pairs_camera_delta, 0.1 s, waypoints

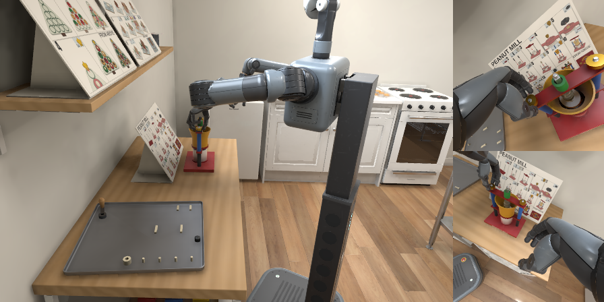R 64 -249 1753, 18 97 13, -98 18 4, 40, tips 17 18 124, 26 75 125, 6 75 124, -15 75 121. L -131 -114 1541, -4 92 39, 100 1 8, 30, tips 17 -23 124, 26 -69 125, 6 -69 124, -13 -40 66. Base. Camera 739, 3 -92 -40

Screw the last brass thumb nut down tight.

R: position x=+0 y=+1 z=+0 grip=-1 thumb thumb_x=+0 thumb_y=+0 thumb_z=+0 index index_x=+0 index_y=+0 index_z=+0 middle middle_x=+0 middle_y=+0 middle_z=+0 ring ring_x=+0 ring_y=+0 ring_z=+0 | L: position x=+0 y=+0 z=+1 rotation rx=-0.4 ry=+4.4 rz=+1.7 grip=-8 thumb thumb_x=+0 thumb_y=-2 thumb_z=+0 index index_x=-1 index_y=+7 index_z=+0 middle middle_x=+0 middle_y=+6 middle_z=+1 ring ring_x=+0 ring_y=+0 ring_z=+1 | base forward=+0 left=+0 turn_left=+0.0
